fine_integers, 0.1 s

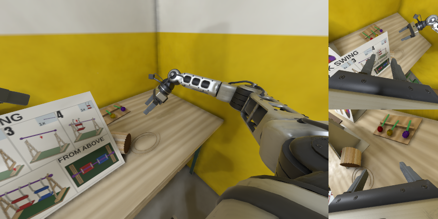R 557 -225 888, 25 66 -71, 87 -47 -12, 89. L 409 99 1119, 54 -46 -71, -65 -76 0, 44. Base. Camera 113 -47 1217, 68 -44 -59, -54 -84 0
55727,-22535,88831,-22033,-12386,-8022,8924,40926,9865,111881,25159,-9232,10365,4400,0,0,0

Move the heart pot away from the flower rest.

50471,-19702,88255,-22431,-11366,-6926,9424,40926,9876,111882,25166,-9227,10370,4400,0,1,2
